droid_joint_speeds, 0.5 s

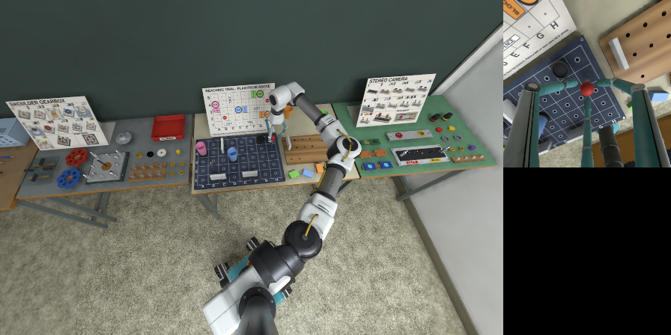R joints 88 73 -82 72 -93 93 -1, 535 -539 131, 0 0 -100, -100 1 0, 44, tips 0 -29 199, 24 15 199, -24 15 199. Torso joints 343. Base. Head -36 62. Camera 65 -49 1029, 38 -27 -89, -59 -81 0

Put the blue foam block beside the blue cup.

[0.02, 0.24, 0.04, 0.12, 0.01, 0.06, -0.12, 0.54, 0.000, -0.023, -0.001, 0.020, 0.011, 0.000, -0.018, 0.010, 0.000, 0.000, 0.000, 0.000, 0.000, 0.00, 0.00]
